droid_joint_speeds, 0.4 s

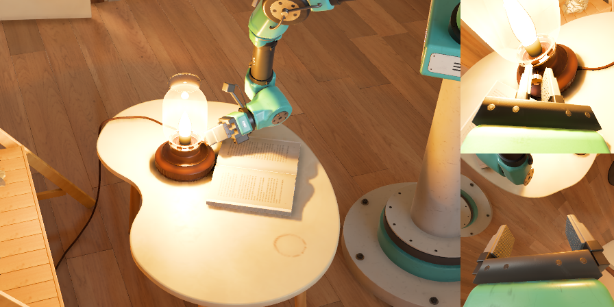R joints -6 59 106 104 -4 -16, 550 -37 306, 24 29 -93, 96 4 26, 94. L joints 5 100 74 39 -86 128, 634 258 69, 72 65 -23, 47 -70 -54, 20. Camera 192 1771 1265, 19 -76 -62, -96 -27 4

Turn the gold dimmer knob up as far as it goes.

[0.00, 0.00, 0.00, 0.00, 0.00, 0.00, 0.00, -0.03, 0.08, -0.16, 0.12, -0.08, -0.72, 0.84]
